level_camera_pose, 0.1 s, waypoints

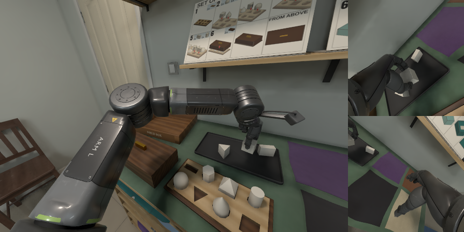R 464 148 23, 0 100 0, 56 0 83, 96, tips 15 -12 123, 21 106 124, 4 106 125, -13 107 122, -28 104 102. L 267 313 364, 0 100 1, -71 1 -70, 35, tips 15 -21 124, 23 -71 125, 6 -70 126, -11 -42 56, -22 -42 51. Base. Head 34 17. Camera 431, -4 43 90, 100 10 0
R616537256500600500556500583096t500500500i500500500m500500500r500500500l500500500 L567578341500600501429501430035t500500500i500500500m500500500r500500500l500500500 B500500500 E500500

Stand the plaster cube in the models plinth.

L560578327501600500426501432021t501482496i499508498m499509497 B500500501 E504500
